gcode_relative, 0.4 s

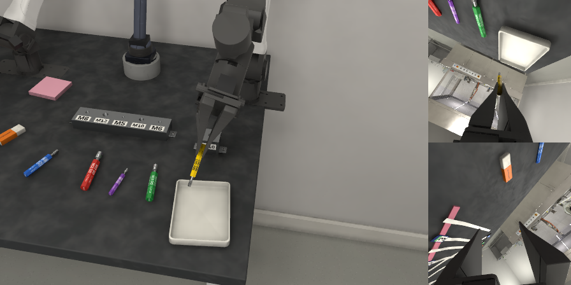R 292 -302 106, 75 3 -66, 43 74 53, 75. L 416 243 119, 78 -16 -60, 0 97 -25, 8. Camera 916 328 585, -74 -9 -66, -16 99 4

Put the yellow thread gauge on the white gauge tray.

T2 G91 G1 X25.2 Y20.4 Z-17.8 A12.7 B-4.9 C-4.9 S0.0
